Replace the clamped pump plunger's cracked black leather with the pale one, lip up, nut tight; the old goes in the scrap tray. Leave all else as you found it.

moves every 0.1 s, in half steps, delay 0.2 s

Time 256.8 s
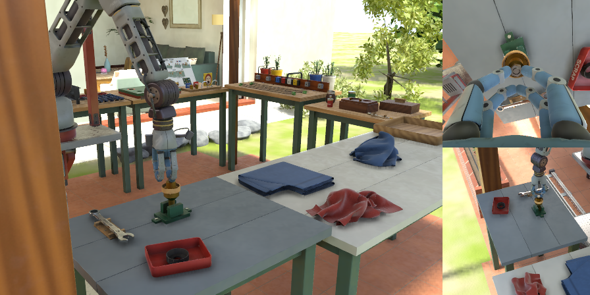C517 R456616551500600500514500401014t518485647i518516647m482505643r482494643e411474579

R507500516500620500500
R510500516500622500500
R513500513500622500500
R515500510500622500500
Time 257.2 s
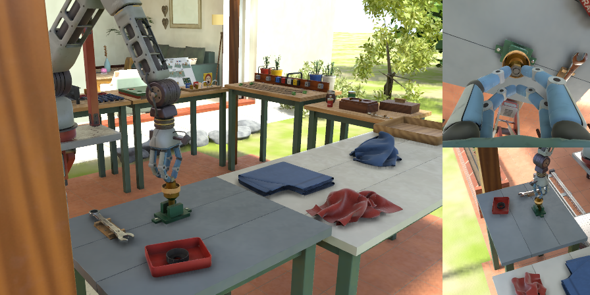C517 R457616555499600500432499427014t518485647i518516647m482505643r482494643e412474581

R517500504500622500500
R517500501500612500500
R511500499500572500500
hold
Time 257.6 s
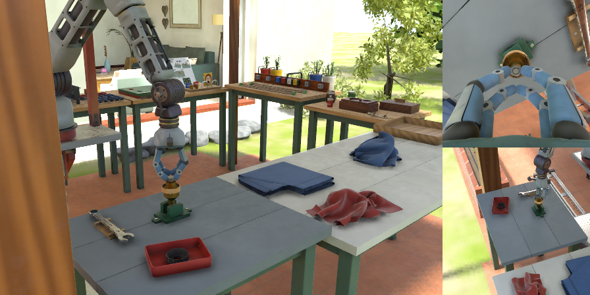C517 R461616556499600500400499507014t518485647i518515646m482505643r482494643e414475582

hold
hold
R499500502500498500500t500506498i500491497m500496499r500504499
R497500500500492500500t500499500i500499500m500499500r500501500
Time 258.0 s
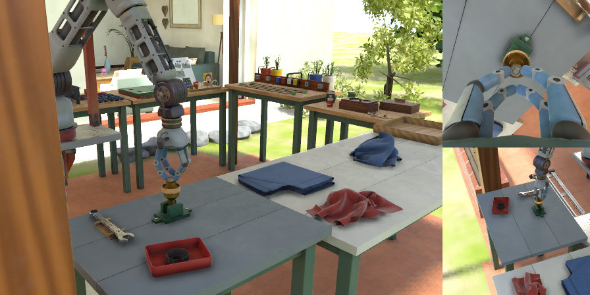C517 R462616556499600500404499528014t518485647i518515646m482505643r482494643e414476582

R494500501500472500500i500501500m500501500r500499500
R492500501500448500500
R487500500500418500500t500500499i500501500m500501500r500499500
R483500499500394500500t500499500i500501500m500501500r500499500
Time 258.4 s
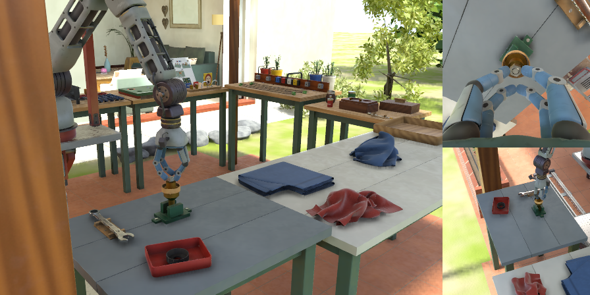C517 R460616556499600500400499500018t518483647i518517647m482507644r482492644e414475582

R482498493500382500500t500495500i500505500m500505500r500495500
R483498489500378500500t500494500i500506500m500511502r500490502
R487500487500378500500m500511502r500489502
R490502484500380500500t500499500i500502500m500509502
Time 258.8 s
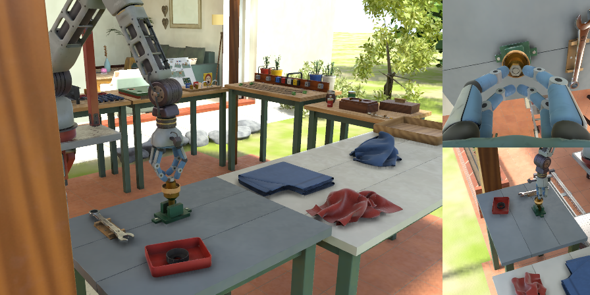C517 R457616555500600500428500431026t518479647i518520647m482511644r482488644e412474581

R495500481500380500500t500502500i500499500m500506501r500495501
R498500480500380500500i500499500r500497501
R502500481500380500500
R507500482499380502500
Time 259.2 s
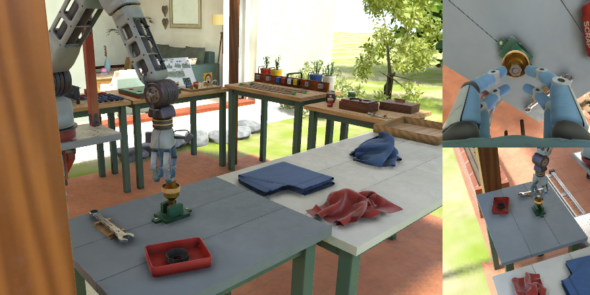C517 R456616551500600500508500400027t518478647i518522647m482520646r482480646e411474579

R511500483499378502500
R513500487500378500500
R516500490500380500500
R519500495500380500500
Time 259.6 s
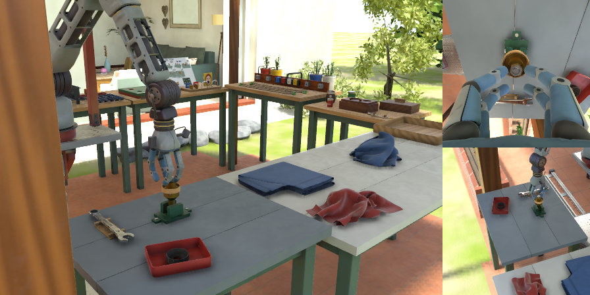C517 R458616548500600500583500444027t518479647i518522647m482521646r482479646e412476577

R518500500500380500500
R519500502500380500500
R518500507500380500500
R517500511500378500500
